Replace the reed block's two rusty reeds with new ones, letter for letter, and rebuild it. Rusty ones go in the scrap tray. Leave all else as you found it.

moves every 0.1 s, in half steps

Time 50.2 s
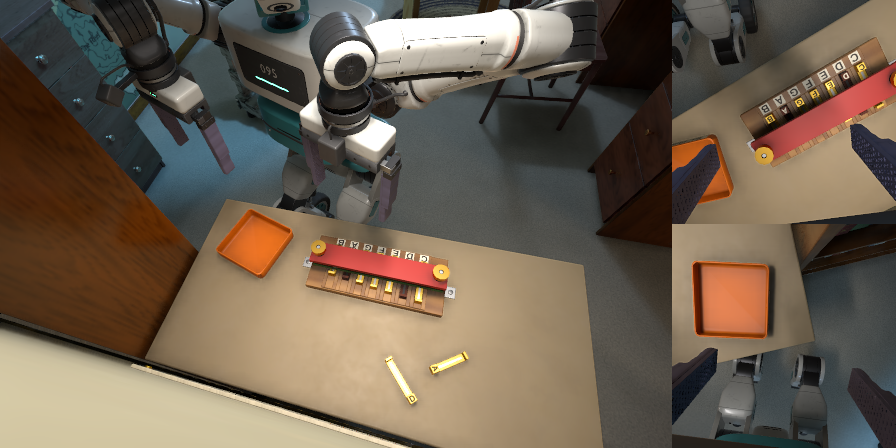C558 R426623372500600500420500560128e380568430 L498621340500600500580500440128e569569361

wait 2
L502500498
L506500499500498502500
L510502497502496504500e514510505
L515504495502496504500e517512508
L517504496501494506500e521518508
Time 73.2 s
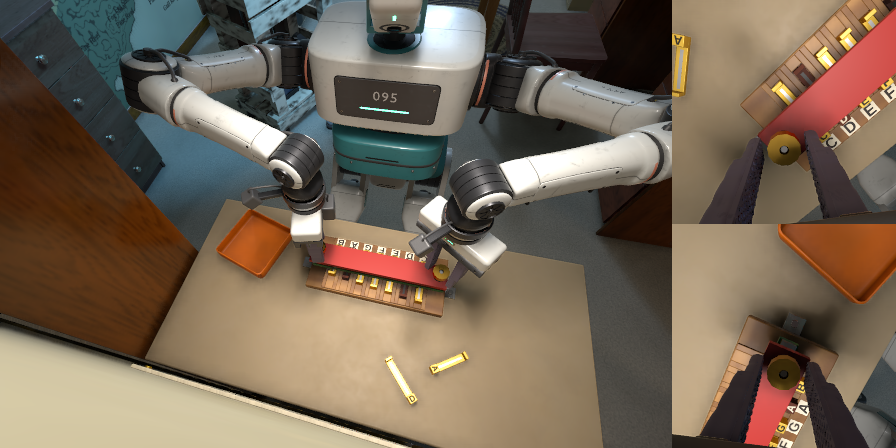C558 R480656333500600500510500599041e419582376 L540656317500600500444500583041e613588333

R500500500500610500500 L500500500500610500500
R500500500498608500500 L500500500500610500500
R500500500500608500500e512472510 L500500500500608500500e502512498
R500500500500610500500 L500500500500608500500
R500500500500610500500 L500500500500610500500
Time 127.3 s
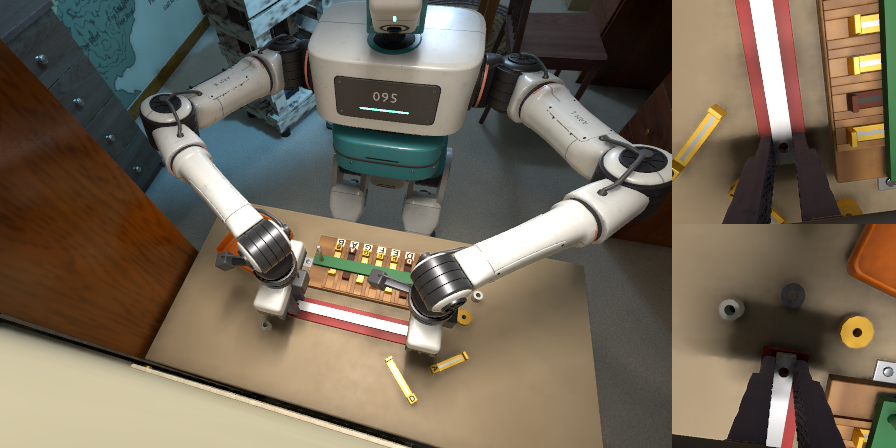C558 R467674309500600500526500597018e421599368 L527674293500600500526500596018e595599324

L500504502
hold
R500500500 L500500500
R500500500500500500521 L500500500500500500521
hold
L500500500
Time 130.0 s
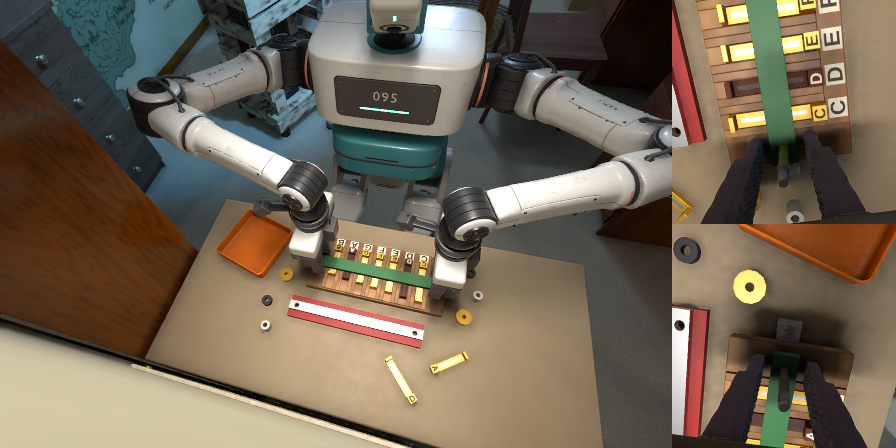C558 R480671333500600500526500597039e417593373 L540671317500600500526500597039e613596331

R500504500
hold
hold
R500498500500500500461 L500500500500500500461
hold
hold
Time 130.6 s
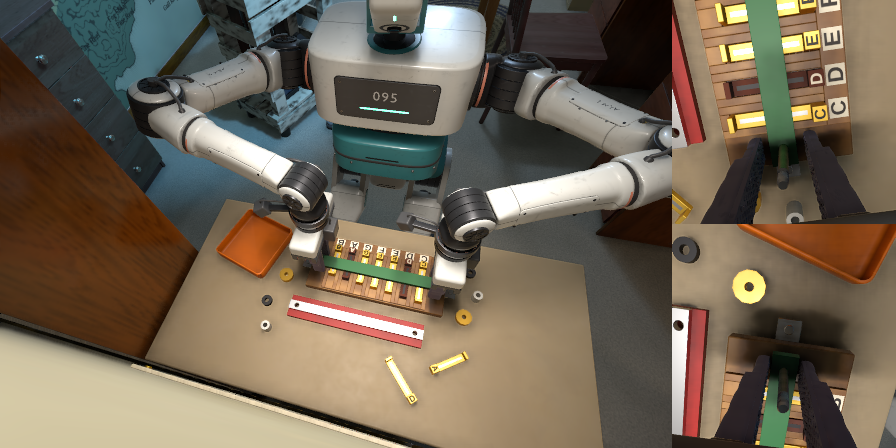C558 R480671333500600500526500597025e417594373 L540671317500600500526500597039e613596330

hold
hold
hold
R500498498 L500496500
R500484498 L500482500
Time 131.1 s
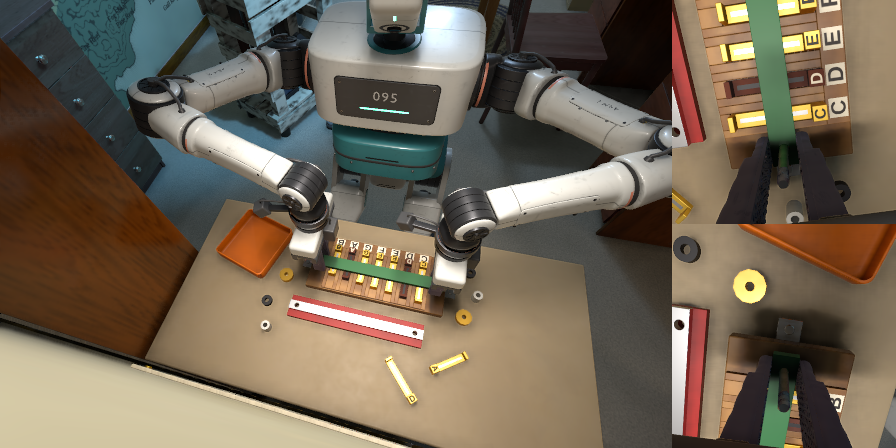C558 R480670333500600500525500597024e417594373 L540670317500600500526500597024e613596331

R500466500 L500464500
R500448502 L500448500e501474508
R500436500 L500436500e500468510
R500430500 L500430500e500470510
R495436495 L497434494
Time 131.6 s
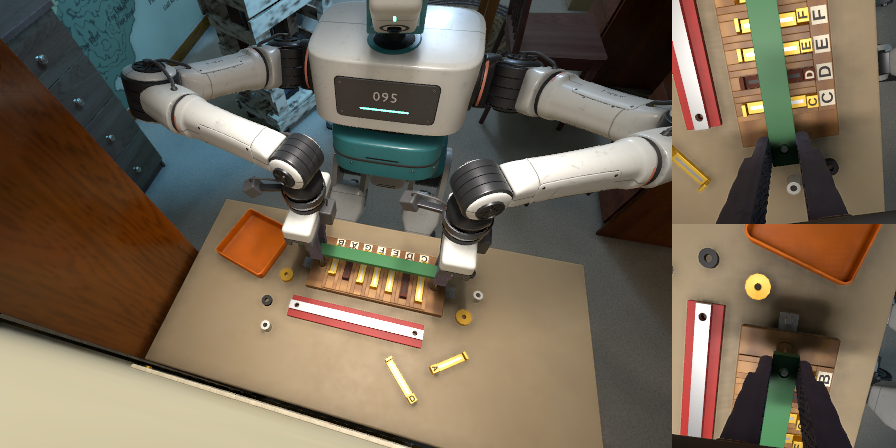C558 R480654333500600500526500597024e418587375 L540654317500600500526500597024e613590333

R478460463e508484501 L478458463
R459488427e511502490 L459486427
R450520413e513520480 L452520414
R455542418e512530476 L455542418
R464556437498502502500e511532478 L466556436
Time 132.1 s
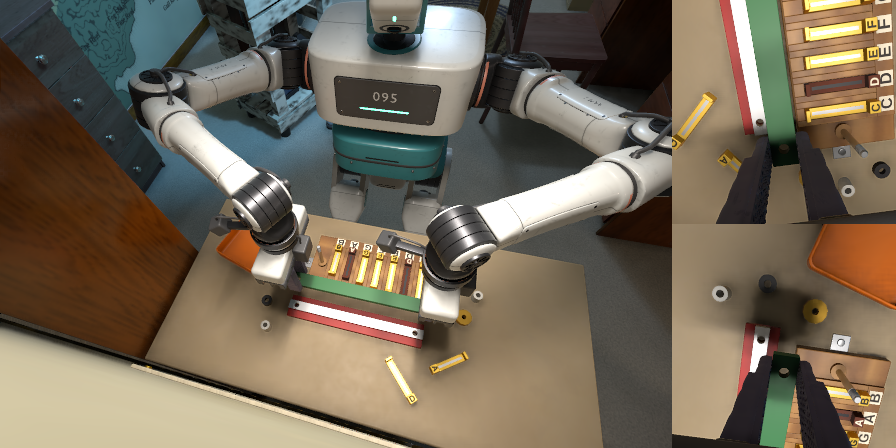C558 R470656314501600501526499597024e420589372 L530656298501600501526499597024e600590327

R475566455 L475566455
R484564474 L486564474
R492556487 L492556487
R497542494 L497542494
R500530498 L500530500
